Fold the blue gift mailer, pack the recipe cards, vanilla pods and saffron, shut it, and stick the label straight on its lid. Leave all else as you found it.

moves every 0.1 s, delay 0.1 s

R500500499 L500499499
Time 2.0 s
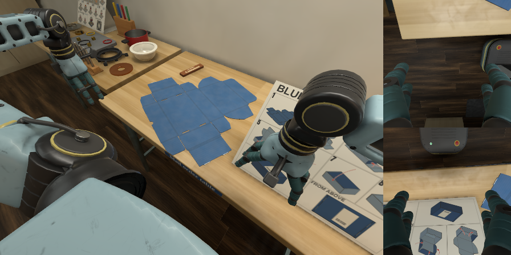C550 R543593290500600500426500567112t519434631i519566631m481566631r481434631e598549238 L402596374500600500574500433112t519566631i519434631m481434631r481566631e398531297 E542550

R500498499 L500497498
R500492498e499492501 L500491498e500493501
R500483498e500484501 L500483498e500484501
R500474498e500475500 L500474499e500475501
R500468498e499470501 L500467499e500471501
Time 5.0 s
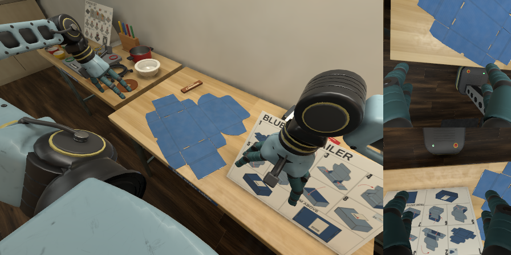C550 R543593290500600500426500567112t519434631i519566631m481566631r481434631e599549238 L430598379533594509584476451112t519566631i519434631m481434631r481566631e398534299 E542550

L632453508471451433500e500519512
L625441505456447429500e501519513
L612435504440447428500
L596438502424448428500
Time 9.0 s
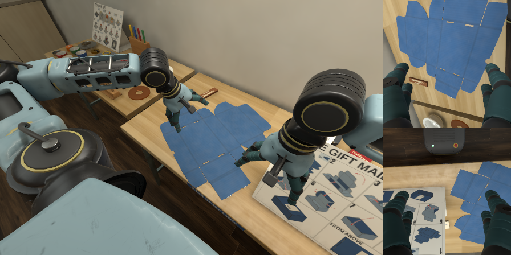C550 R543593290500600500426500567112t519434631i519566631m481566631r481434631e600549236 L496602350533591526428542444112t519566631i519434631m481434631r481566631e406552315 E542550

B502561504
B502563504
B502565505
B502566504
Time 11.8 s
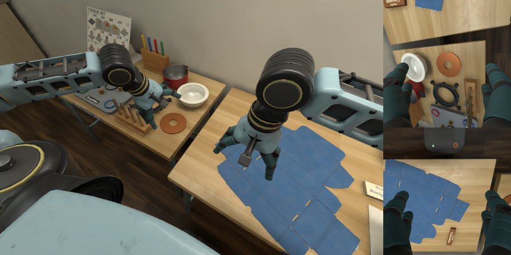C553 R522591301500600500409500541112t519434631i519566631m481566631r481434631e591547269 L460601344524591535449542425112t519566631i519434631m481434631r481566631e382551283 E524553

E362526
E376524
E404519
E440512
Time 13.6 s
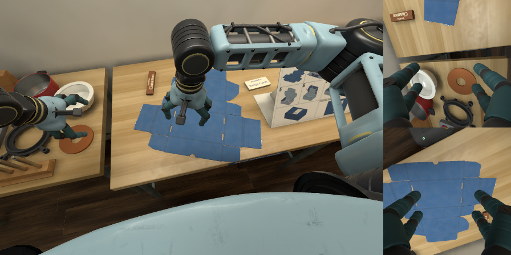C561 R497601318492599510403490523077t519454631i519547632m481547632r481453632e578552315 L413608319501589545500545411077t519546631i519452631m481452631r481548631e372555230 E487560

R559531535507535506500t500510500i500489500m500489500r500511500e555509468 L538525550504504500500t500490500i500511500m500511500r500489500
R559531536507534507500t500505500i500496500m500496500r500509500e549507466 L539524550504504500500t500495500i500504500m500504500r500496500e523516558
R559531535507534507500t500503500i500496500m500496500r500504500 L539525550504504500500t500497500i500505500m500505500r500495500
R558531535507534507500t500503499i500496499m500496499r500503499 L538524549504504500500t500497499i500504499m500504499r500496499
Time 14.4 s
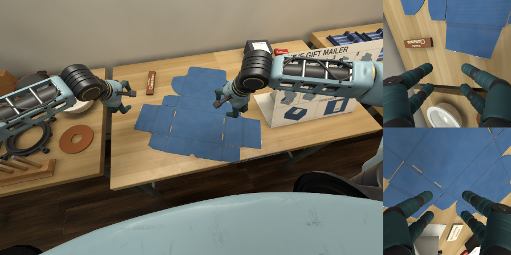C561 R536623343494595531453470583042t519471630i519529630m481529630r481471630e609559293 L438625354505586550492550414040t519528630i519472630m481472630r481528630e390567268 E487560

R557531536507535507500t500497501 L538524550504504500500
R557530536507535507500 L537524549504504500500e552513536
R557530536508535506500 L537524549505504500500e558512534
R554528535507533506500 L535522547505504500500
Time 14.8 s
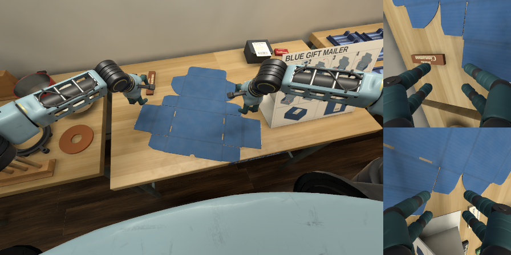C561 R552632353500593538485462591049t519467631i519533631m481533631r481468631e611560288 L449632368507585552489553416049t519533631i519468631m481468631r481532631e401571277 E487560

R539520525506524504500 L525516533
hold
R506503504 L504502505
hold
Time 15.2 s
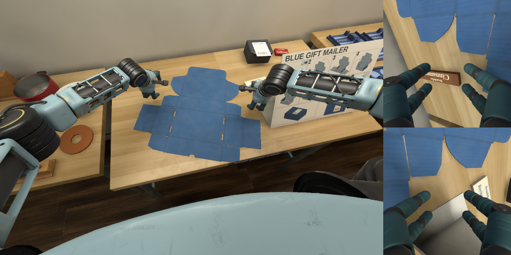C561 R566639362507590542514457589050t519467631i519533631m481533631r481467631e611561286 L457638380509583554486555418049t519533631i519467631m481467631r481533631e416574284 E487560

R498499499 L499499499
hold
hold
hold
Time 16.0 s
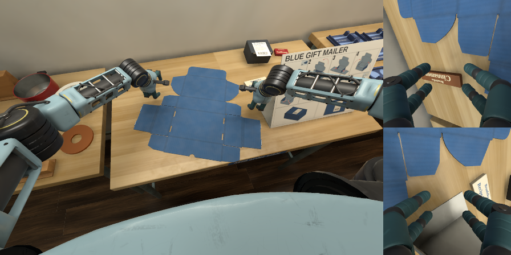C561 R567640363507590543515456589050t519467631i519533631m481533631r481467631e612561287 L458638381509583555486556418049t519533631i519467631m481467631r481533631e417574285 E487560

hold
R499499499
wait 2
R497517499 L497518499
R496534499 L496535499
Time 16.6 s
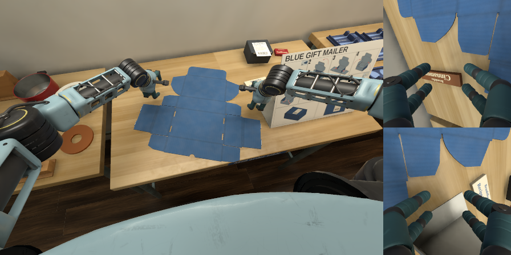C561 R567640363507590543515456589050t519467631i519533631m481533631r481467631e611562287 L457639381509583555486556418049t519533631i519467631m481467631r481533631e417574285 E487560

R496542498e488513513 L496542498
R497536496 L497537496
R498522492 L497523490
R497510488 L496511482
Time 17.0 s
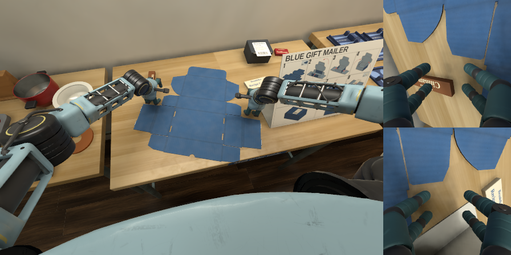C561 R566652362507590543515456589050t519467631i519533631m481533631r481467631e608565290 L457651380509583555486556418049t519533631i519467631m481467631r481533631e421580283 E487560

R493503485500498500500 L490503471500497500500
R488500484500497500500 L484501462499494500500e462499484
R483500484500494500500 L479501456498492500500
R478500484501491500500t500499500 L477501454497491500500t500503500
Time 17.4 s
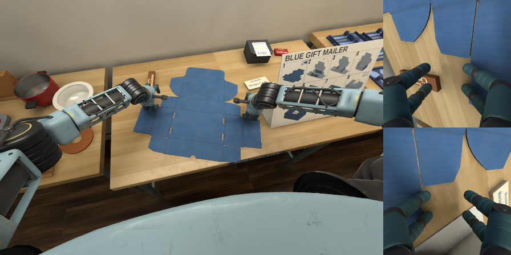C561 R563653358506590543513456589049t519468631i519533631m481533631r481468631e609565290 L453652371507583555490556418047t519531631i519467631m481467631r481531631e410580279 E487560

R475500484501490500500 L477501452497491500500
R473500484501489500500t500498500r500498500 L477501452497491500500r500502500
R472500485501489500500 L477501452497491500500t500503501r500503501
R472500486501489500500 L476501453497491500500
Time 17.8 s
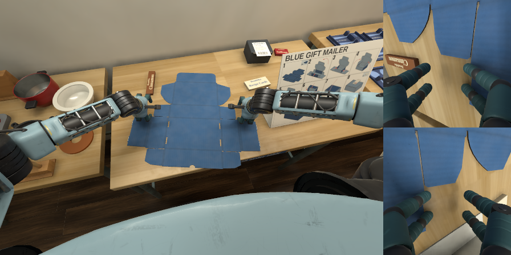C561 R555653353501589545502455589049t518468631i519533631m481533631r481468631e609566290 L445652356501584554498554416048t519532631i519467631m481467631r481532631e398580271 E487560

R471500486501490500500t500498500 L475501453497491500500t500503501e472496473
R471500486501490501500r500498500 L475502453497491500500e473495472
R470500487501491501500t501497500 L474502454497491500500e475494472
R470500488501491501500r500498500 L474502454497491500500
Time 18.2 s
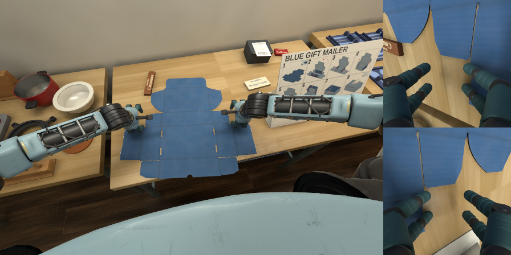C561 R547653350497589545494454589049t518468631i519533631m481533631r481468631e608567291 L439652344497586552505552415048t518532631i519467631m481467631r481532631e391579264 E487560

R469500488501492500500 L473502455497491500500t500504500r500503500
R469500489501492500500r500498500 L472502456497491500500
R469500489501492501500t501498501r500498500 L472502456497491500500
R471500489501493501500r500498500 L473502456497491500500t501503500
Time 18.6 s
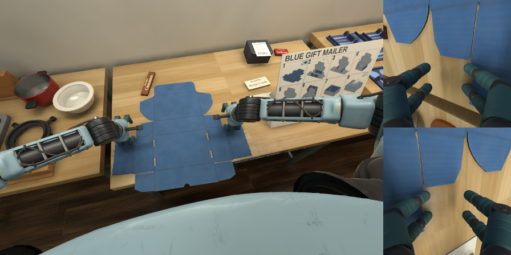C561 R537653346492589546485454587050t519467631i519533631m481533631r481467631e604570294 L429652328492587548514549414049t518533631i519467631m481467631r481532631e382577252 E487560

R481500483 L482502460
R492501477 L492502464
R500501476500499500500t500498500 L500502470
R503501479e506497495 L503501476
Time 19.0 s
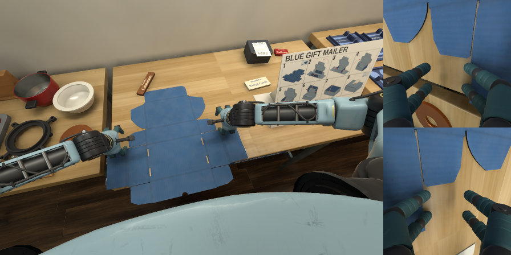C561 R533653341490588546481453586049t519468631i519533631m481533631r481467631e604571294 L425653317490588546519548414049t519532631i519467631m481467631r481532631e379575244 E487560

R504501485 L503501484
R502498491 L502499491r500504500
R501484499 L500485499t499504500
R499470506 L499471505
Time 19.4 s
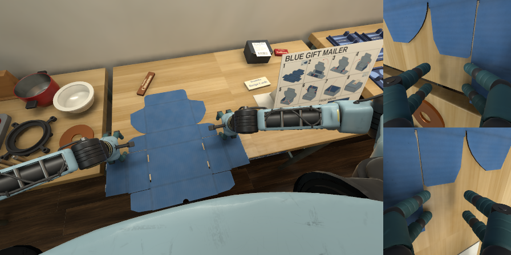C561 R533653337490588546481453586050t519467631i519533631m481533631r481466631e605571293 L426653313489588546519547414049t519533631i519467631m481467631r481533631e378575242 E487560

R499470507t499500500r500501500 L498470506t499501500r500500501
R499481504 L499481503500500500500t500498500r500498500
Rt500501500 L500492501t500497500
Rt500501500
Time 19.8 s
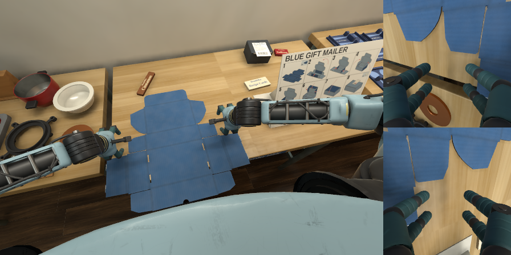C561 R533645339490588546481453586051t518466631i519533631m481533631r481467631e606568293 L425645315489588546519547414051t518534631i519467631m481467631r481534631e377572241 E487560

hold
Rt500501500 Lr500499500
hold
hold
R502500499
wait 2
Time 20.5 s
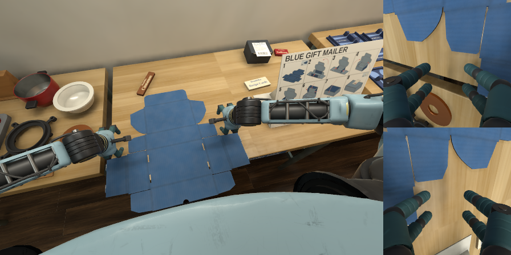C561 R533645339490588546481453586050t519467631i519533631m481533631r481467631e607568293 L425645315489588546519547414049t518533631i519467631m481467631r481533631e377572241 E487560

hold
hold
B496500500
B484500500
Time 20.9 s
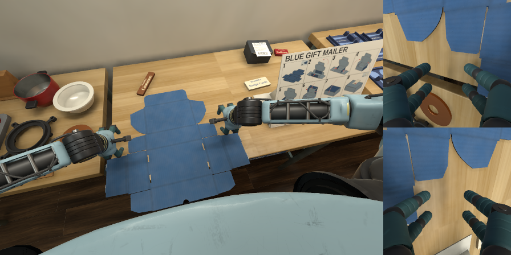C561 R533645339490588546481453586050t519467631i519533631m481533631r481467631e607568292 L425645315489588546519547414049t518533631i519467631m481467631r481533631e377572241 E487560

B469500500
B461500501
R501497494 B465500501
B480500500
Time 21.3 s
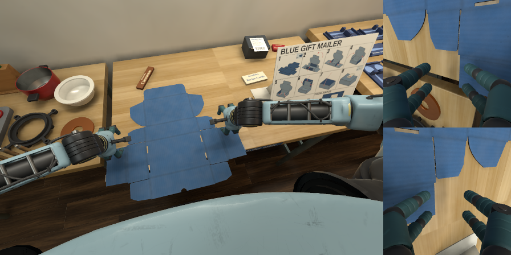C560 R533644339490588546481453586050t519467631i519533631m481533631r481467631e607568294 L425644315489588546519548414049t518533631i519467631m481467631r481533631e376572243 E487560

hold
hold
hold
hold
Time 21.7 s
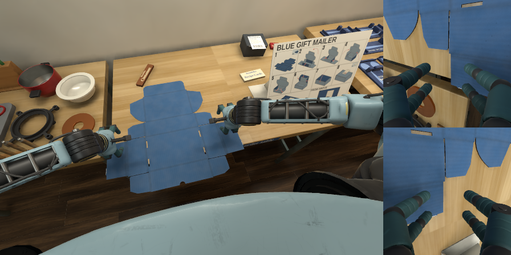C561 R533645339490589545481454587050t519467631i519533631m481533631r481467631e607568291 L425645314489588545519547414049t518533631i519467631m481467631r481533631e377572240 E487560

hold
hold
hold
hold
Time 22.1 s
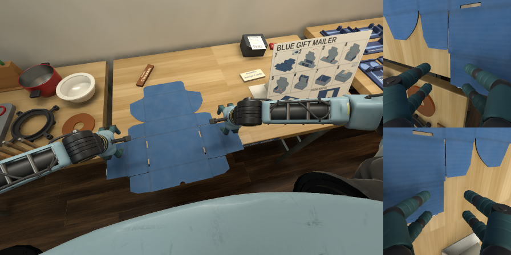C560 R533644339490588546481453586050t519467631i519533631m481533631r481467631e607568293 L425644315489588546519547414049t518533631i519467631m481467631r481533631e376572242 E487560

hold
hold
hold
E504500
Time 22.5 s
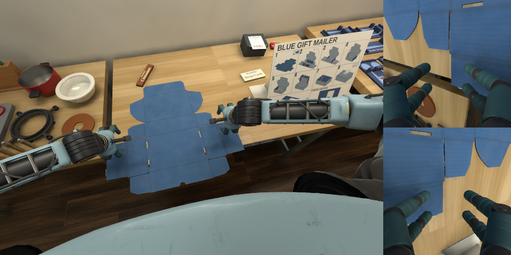C561 R533645339490588546481453586050t519467631i519533631m481533631r481467631e607568292 L425645315489588546519547414049t518533631i519467631m481467631r481533631e377572241 E487560

E520500
E541500
E553500
E544500
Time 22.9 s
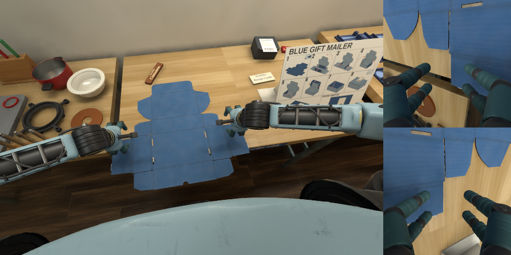C561 R546645334496588547492453588050t519467631i519533631m481533631r481467631e613568279 L436645323495588547508547412049t518533631i519467631m481467631r481533631e379572256 E494560

hold
hold
hold
hold
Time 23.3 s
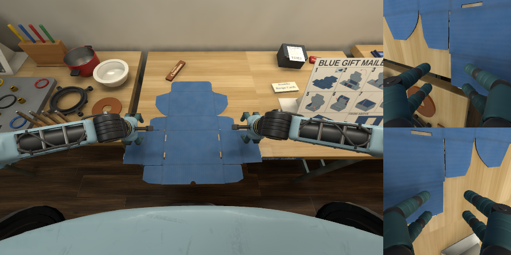C561 R555645329500588547500453588050t519467631i519533631m481533631r481467631e617568268 L444645329499588547500547412049t518533631i519467631m481467631r481533631e381572267 E499560

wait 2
R490497479504493501500 L509501498497486496500t500504500i500496500m500496500r500504500
R480495460507486501500 L518503497493472493500t500515500i500484500m500484500r500516500
R471494449510481502500 L527505496490460490500t500518500i500482500m500482500r500518500
R465494453511479503500 L530505495489456489500i500485500m500485500
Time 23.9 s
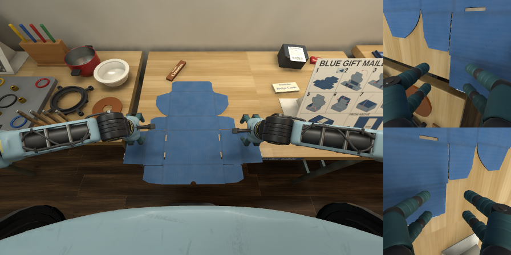C561 R552644322496586550493450586050t519467631i519533631m481533631r481467631e619568264 L447645328496590543517543411065t518542631i519460631m481460631r481540631e386576272 E500560

R458495466512481504500 L530505496489454489500
R452500471513485505500 L529505496489454489500e533521523
R455517448514491506500e486535501 L529505497489454489500e532519520
R461529416515497508500e483548488 L529505496489455489500e530518517
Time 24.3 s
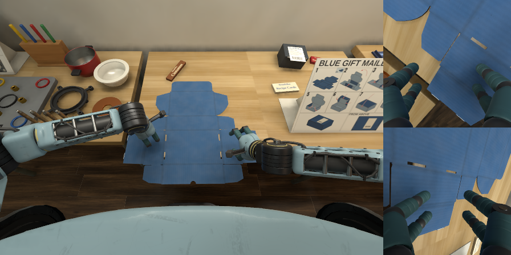C560 R540643313483580558480440577050t519467631i519533631m481533631r481467631e618571263 L455647327490595529558530424086t518551631i519449631m481449631r481551631e393582278 E500560

R464521401516501511500 L529505495489455489500
R464502406517504513500 L529505494489455489500
R462491421517506514500 L528506495489455489500
R462495435516507513500e460556478 L525509496490458489500
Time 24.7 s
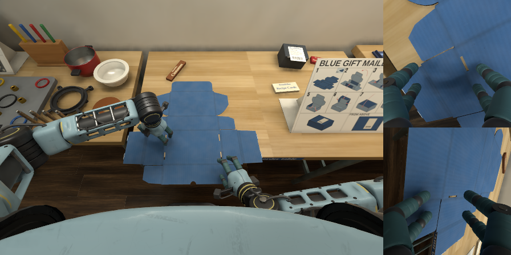C560 R526649284475565572486424564050t519467631i519533631m481533631r481467631e610591256 L466649326492599510593511465086t518551631i519449631m481449631r481551631e404589283 E500560

R465516453512506510500e457550483 L519515498492468492500
R471535470509504507500e459540488 L512521498495480495500
R481534484 L506521499498490497500
R491522493 L502517499
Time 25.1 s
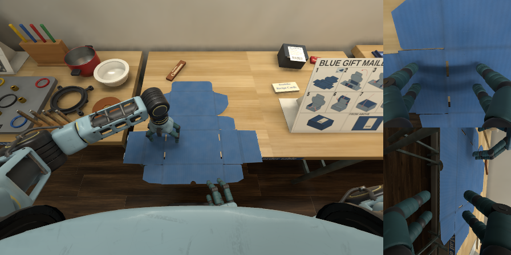C560 R517652270474553581498416554050t519467631i519533631m481533631r481467631e600603252 L472653325499600500600501497086t518551631i519449631m481449631r481551631e409593283 E500560

R497509497 L501510499
R499503499499500500500 Lr500501500
hold
hold
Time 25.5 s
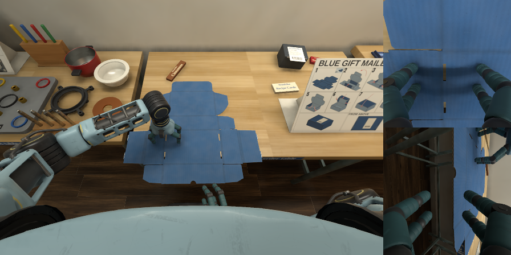C560 R514657269474551582500415553050t519467631i519533631m481533631r481467631e596606252 L472656326500600500600500500087t518551631i519448631m481448631r481550631e410594283 E500560

Lr500502500
Lt501501500
hold
Lt501502500r500503500
R501500501 Li500501501m500501501
Li500502501
Lr500504500
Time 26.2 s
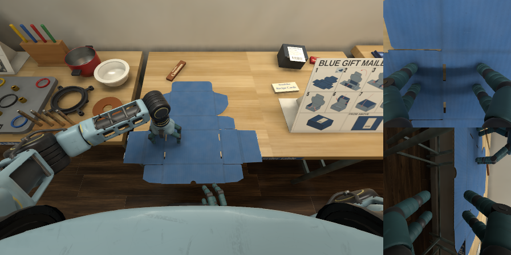C560 R515657269474551582500415553050t519467631i519533631m481533631r481467631e596606252 L472656326500600500600500500088t519552631i519448631m481448631r481550631e410594283 E500560

Lm500502501
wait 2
R496501515t500505500i500495500m500495500r500505500 Lt499500500r500504500
R493503530
R490504542t500505500i500495500m500495500r500505500 Lr500505500
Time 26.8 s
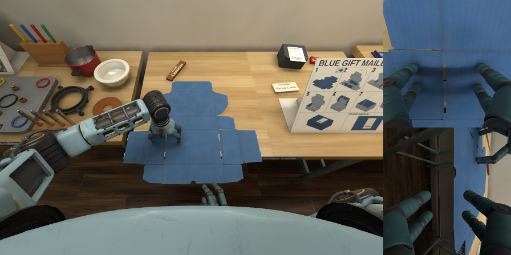C560 R514658271474551582500415553046t519469631i519531631m481531631r481469631e596606252 L472656326500600500600500500088t519552631i519448631m481448631r481551631e410594283 E500560

R490503544t500505500i500494500m500494500r500505500e497496520 Lt500500501m500502500
R493497534t500505500i500494500m500494500r500505500e499495517
R496490522t500505500i500494500m500494500r500505500e502494513
R499484512t500506500i500494500m500494500r500505500
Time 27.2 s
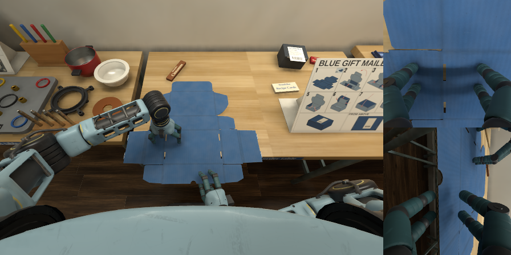C560 R511658284474551582500415553033t519476631i519525631m481525631r481474631e595605257 L473656325500600500600500500088t518552631i519448631m481448631r481554631e410594282 E500560

R500483507499499500500t500506500i500494500m500494500r500505500 Lt500498500i500505501m500506501r500496501
R499485505496500500500t500501500i500494500m500494500r500505500 Lt500493500i500512501m500512501r500487501
R499489506492500500500t500500499i500494500m500494500r500505500 Lt500488501i500520501m500520501r500479501
R499491506488500500500i500494500m500494500r500502500 Lt500488501r500479501
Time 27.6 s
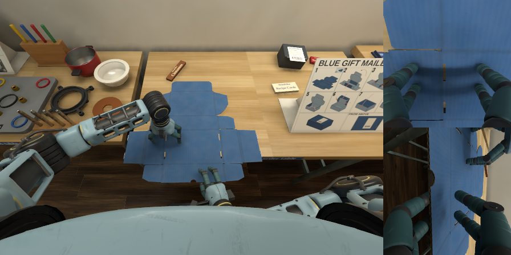C560 R511653286474555579499417556026t518476632i519517631m481517631r481479631e597603260 L472656326500600500600500501082t518549631i519451631m481451631r481551631e410594283 E500560

R499492506486500500500i500494500m500494500r500501500 Lt500492501i500513501m500513501r500485501
R499492505485500500500t500502500i500494500m500494500 Lt500498500i500504500m500504500r500494500
R499492506485500500500t500502500i500494500m500494500 Lt500502500i500499500m500498500r500498500
R499492507484500500500t500502499i500494499m500494499 L498509498t500503500i500497500m500496500r500501500
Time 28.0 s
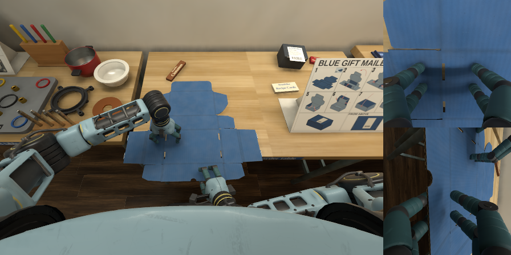C560 R511652287474565571499426567022t518474632i519512631m481512631r481477632e599601261 L473656326500600500600500501070t518544632i519458632m481459632r481544632e410594283 E500560

R498492508482500500500i500494500m500494500r500502499e505488515 Lt500504500i500495500m500495500r500502500
R499492509480500500500t500508498i500493497m500493497r500510497 Lt500505500i500494500m500494500r500503500
R498492509478500500500t500519494i500479488m500479488r500526489 Lm500493500r500504500
R498491511474500500500t500528488i500469476m500469476r500539479 Li500493500m500492500
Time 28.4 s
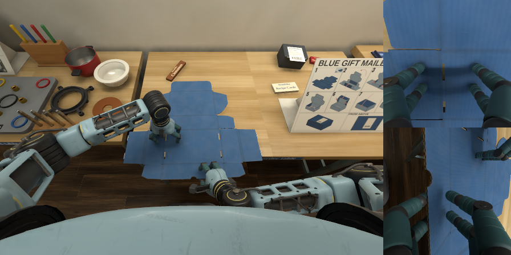C560 R511650289474578557499440580013t518475631i519504630m481504630r481479631e600597265 L473656326500600500600500501071t518545632i519458632m481459631r481545632e410594283 E500560

R498490513472500500500t500526488i500471476m500471476r500538477 Lt500505500r500504500
R498491511478500500500i500480483r500534479 Li500495500r500504500
Lm500491500
hold
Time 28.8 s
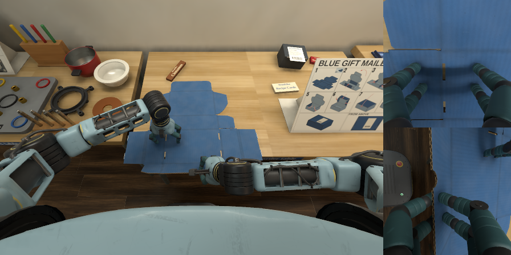C560 R511648292474590534499464593000t518482629i519494624m481498626r481486629e601592271 L473656325500600500600500501079t518546632i519451632m481459631r481548632e410594282 E500560

Lr500502500
hold
R499498501 Lt500505499
R499497506493500500500
R498495516481500499500
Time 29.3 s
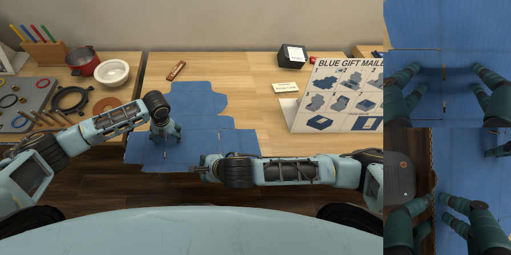C560 R511648292474591533499466594000t518482629i519494624m481498626r481486629e601592271 L472656325500600500600500501079t518546632i519450632m481459631r481549632e409594282 E500560

R498494524470500499500
R498495529461500500500
R497498529458501500500
R496502529457502500500
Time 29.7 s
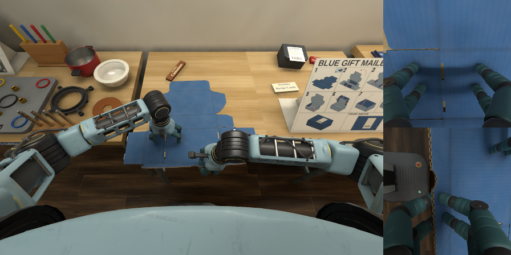C560 R511647297475597508497491600000t518482629i519494624m481498626r481486629e599589277 L472656326500600500600500501085t518551631i519449632m481457631r481549631e410594283 E500560

R496507528457502500500
R497511526456502500500 Lr500501500
R497515523459502500500t500521491
R497518519464503499500
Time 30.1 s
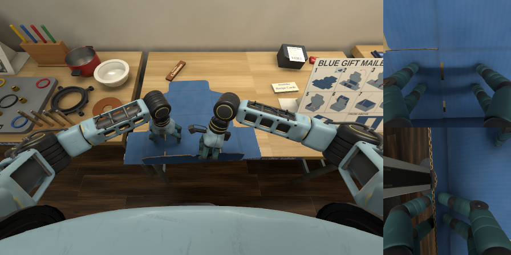C560 R511648305476587458498543590000t518482629i519494624m481498626r481486629e585590288 L473656326500600500600500501086t518551631i519449632m481457631r481549631e410594283 E500560

R497518514471503498500t500521490i500479483m500475479r500534478
R497517509477502498500
R498515504483501499500
hold
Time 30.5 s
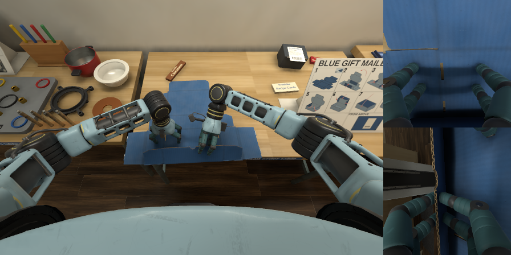C560 R511651309475570433501569573000t518483629i519495625m481498626r481486629e573591291 L473656325500600500600500501086t518551631i519449632m481457631r481549631e410594282 E500560

R498506496502500500500
R498498490515499500500e530498494
R498492483526498502500e551495488
R498488476535497503500
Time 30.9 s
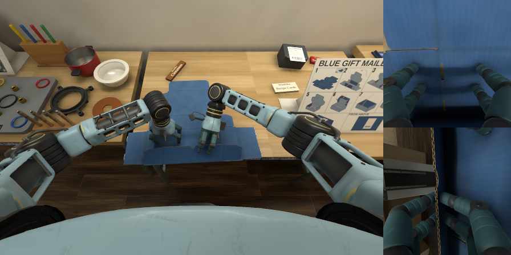C560 R511651310475568431500572570000t518483628i519495625m481498626r481486629e571591292 L473656325500600500600500501086t518551631i519449632m481457631r481549631e410594282 E500560

R498488470539495503500
R498490464542493503500
R497493467535494503500
R497496477523496502500 Li500501500
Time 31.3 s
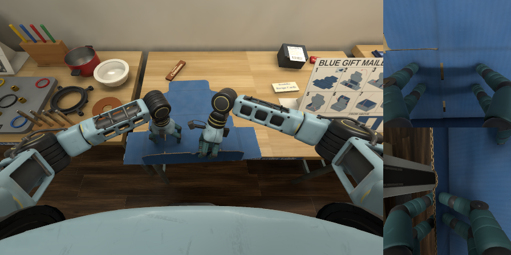C560 R511647302477591467494533594000t518483629i519494624m481498626r481486629e592587285 L472656325500600500600500501086t518551631i519449632m481457631r481549631e410594282 E500560

hold
hold
hold
hold
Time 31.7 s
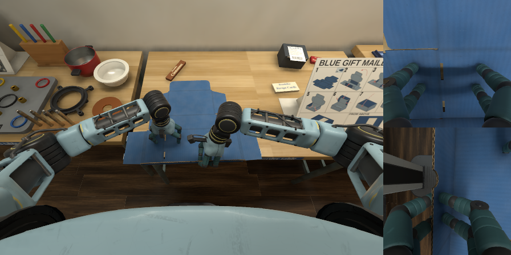C560 R511646298476595480492518598000t518483629i519495624m481498626r481485629e595587283 L473656325500600499600500500086t518551631i519449631m481456631r481549631e410594282 E500560

L489489500501498498500t500491500i500512500m500505500r500492500
L479473503500497495500t500482500i500527499m500519499r500477499e476486494
L464465511501497486500t500472497i500542493m500536493r500461494e458480484
L452468517501498476500t500467493i500547484m500545484r500453485e449476473
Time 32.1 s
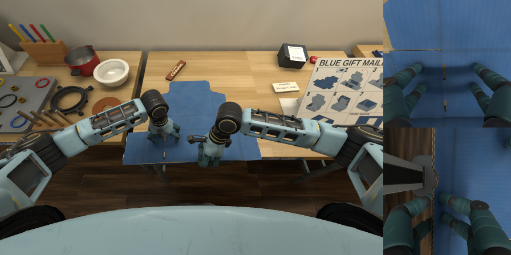C561 R510646297476595480492519598000t518483629i519495624m481497626r481485629e595587282 L469652325503600499600497502058t518539631i519464632m481465631r481537631e404591280 E500560

L443475523501499469500t500498500i500498500m500497500r500501500
R499498498 L440480527501500464500t500508503
R499487500t500516493i500485489m500482487r500528484 L446485530503500462500
R500485501t500517493i500484489m500481486r500529483 L463490523503500471500t500505501m500488503
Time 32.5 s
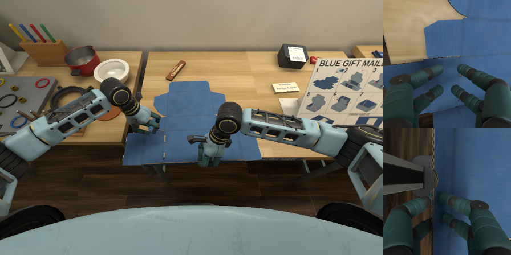C561 R511646297476595479492519598000t518483629i519495624m481497626r481485629e595587282 L454644332535594499594465503036t518529631i519477630m481476629r481524630e389585269 E500560

Rt500520491i500481486m500478483r500533480 L480494514
Rt501521490i500480484m500476481r500534478
Rt500515494i500487491m500483488r500527485
R501499499t500513495i500488493m500485490r500525487
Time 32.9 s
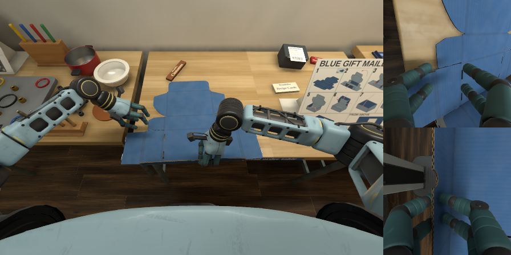C561 R511643298476595479492519598000t518483629i519495624m481498626r481485629e596586283 L447642337553585501585447502046t518531631i519469631m481469631r481531631e388585267 E500560

hold
R500498500 L498499501500500498500
R498492501 L492500506501500492500
R496483503500501501500 L489501513503501484500
